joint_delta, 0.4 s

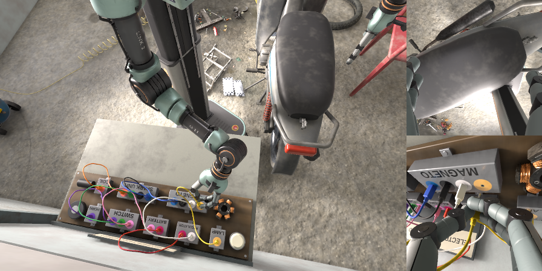R joints -3 7 88 -33 -89 -17, 384 -437 90, -5 -65 -76, 93 24 -27, 0, tips 0 -8 145, 12 0 143, -12 12 147. L joints 19 16 94 16 -112 91, 502 327 220, 0 0 -100, 0 -100 0, 126, tips 0 75 145, 12 -74 147, -12 -74 147. Torso joints 917. Base. Camera 501 -447 844, -32 24 -91, 76 64 -10

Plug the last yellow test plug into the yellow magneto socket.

R504497480497514508500t500508496i500499499m500483492
